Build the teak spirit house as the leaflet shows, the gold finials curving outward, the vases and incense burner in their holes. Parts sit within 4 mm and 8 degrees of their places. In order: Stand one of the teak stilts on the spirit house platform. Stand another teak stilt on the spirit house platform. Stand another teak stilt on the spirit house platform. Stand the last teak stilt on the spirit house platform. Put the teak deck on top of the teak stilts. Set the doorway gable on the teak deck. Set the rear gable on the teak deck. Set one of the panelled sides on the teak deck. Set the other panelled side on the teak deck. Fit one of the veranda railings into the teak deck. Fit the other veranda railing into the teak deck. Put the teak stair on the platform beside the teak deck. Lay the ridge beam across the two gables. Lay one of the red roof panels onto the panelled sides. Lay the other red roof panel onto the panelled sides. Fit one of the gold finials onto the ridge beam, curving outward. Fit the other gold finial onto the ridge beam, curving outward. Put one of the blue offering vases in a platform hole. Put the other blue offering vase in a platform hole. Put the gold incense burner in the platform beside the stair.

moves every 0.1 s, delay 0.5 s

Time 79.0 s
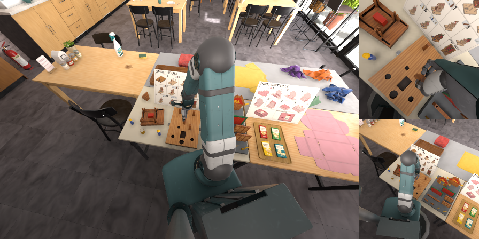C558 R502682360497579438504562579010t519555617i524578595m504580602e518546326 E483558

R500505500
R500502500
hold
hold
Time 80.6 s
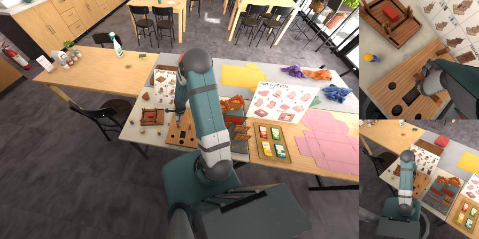C558 R496697361501579439500561579010t519555617i524578595m504580602e511557336 E483558

R500501500t499492504i500499500m500499500
Rt500485505
Rt503483506
Rt502484504i500501500
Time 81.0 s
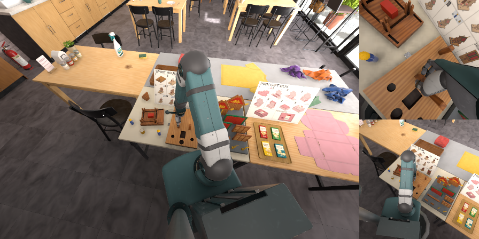C557 R496701361501579439500561579009t518555617i524578595m504580601e511560338 E483558

Rt499486503m500501500
Rt496487502
Rt495487501
hold
hold
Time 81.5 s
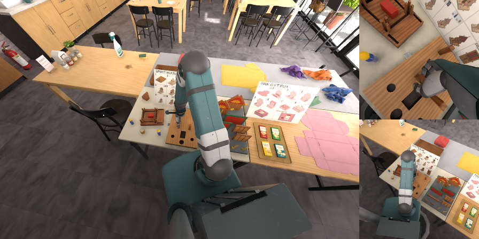C558 R496701361501579439500561579023t520541622i524577595m504579601e511560338 E483558

R500497502
R500492503
R500484502
R501479500
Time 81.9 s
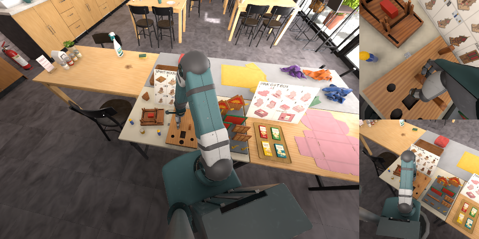C558 R496701361501579439500561579039t516525624i524578595m504580601e511560338 E483558

R501480500
R500485500
hold
R500498500
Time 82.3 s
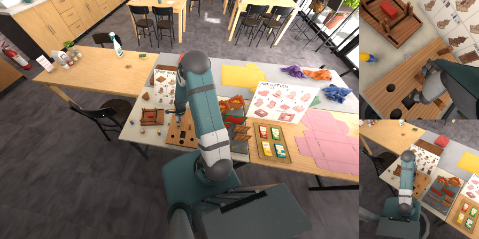C558 R496698362501579439500561579042t515522624i524578595m504580601e511557336 E483558

hold
hold
Rt516508500i499494502m501493501
Rt541526492i499491503m501490502
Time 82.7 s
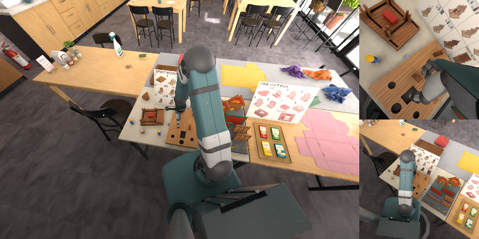C558 R496691362501579439500561579042t515522624i524578595m504580601e513553332 E483558

Rt551546477i499491503
Rt536560461
Rt511552462
Rt498532474
Rt500505495
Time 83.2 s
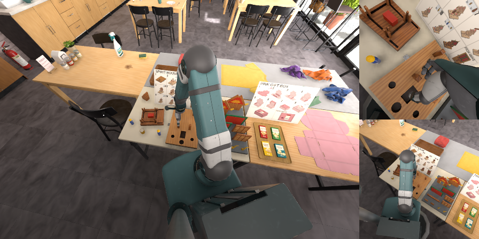C558 R496691362501579439500561579030t532529624i523573597m505575603e513553332 E483558

Rt494488512
Rt504484511
Rt522468508
Rt528469501
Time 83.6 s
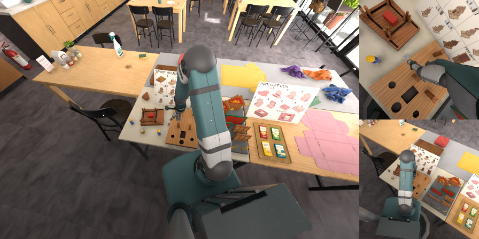C558 R496691362501579439500561579000t569587586i523568598m505570603e513553332 E483558

Rt523470499
Rt507470506
Rt501470507
Rt500469505
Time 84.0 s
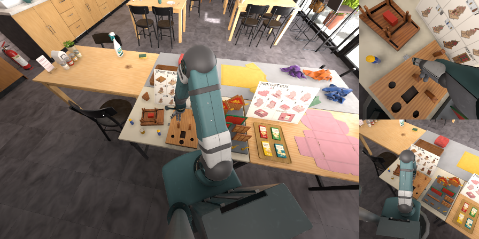C558 R496691362501579439500561579000t567579593i523568598m505570603e513553332 E483558

Rt495470505
Rt494470503
Rt493472501
Rt491480502
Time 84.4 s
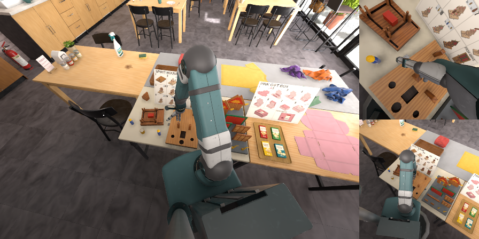C558 R496691362501579439500561579012t593542596i523568598m505570603e513553332 E483558

R499500501t486487506
R495500503t484493508
R490501505501499500500t483496509
R481503510502498501500t481497509
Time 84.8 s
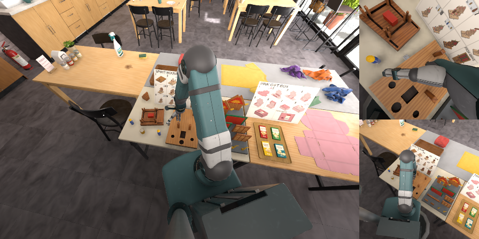C558 R496691362501579439500561579049t588506603i523568598m505570603e513553332 E483558

R472504515503497501500t479498508
R464505520504497502500t481499506
R458506523504497502500t481499505
R456506524504497502500t480500504
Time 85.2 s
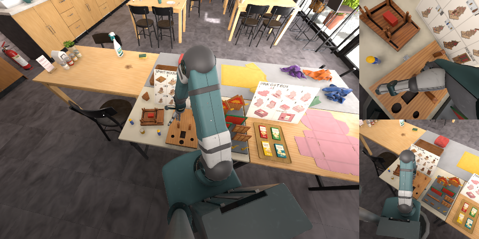C558 R494691363501579439499561579066t570488611i523568598m505570603e512554333 E483558

R455506525504497503500t479501503
R455506525505498503500t480502502
R455506524504499503500t483501501
R456506524504499503500
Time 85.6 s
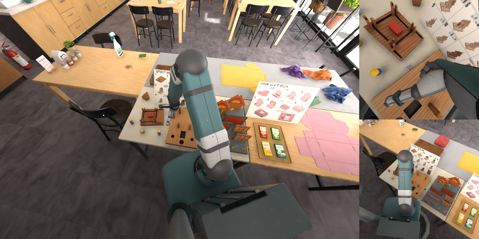C558 R482693370502582443495557582068t548486619i523568598m505570603e504559335 E483558

R457506524504499503500
R462505521504500503500
R468504517503501503500
R478503512503501503500
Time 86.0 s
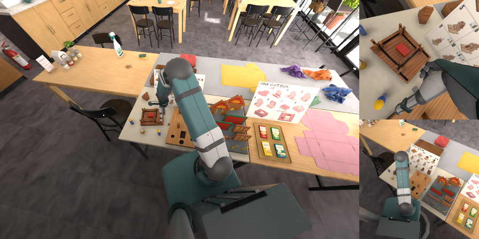C558 R462696381501585447489552585067t523487623i523568598m505570603e495568337 E483558

R487502507
R494501503
hold
hold
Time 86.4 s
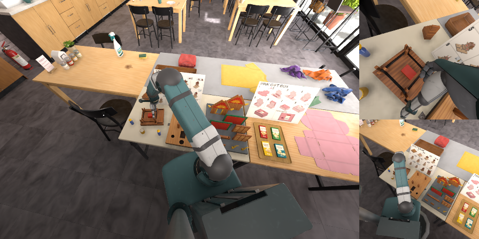C558 R444698390499587451487548587067t515488623i523568598m505570603e488578339 E483558

hold
hold
hold
R501499501
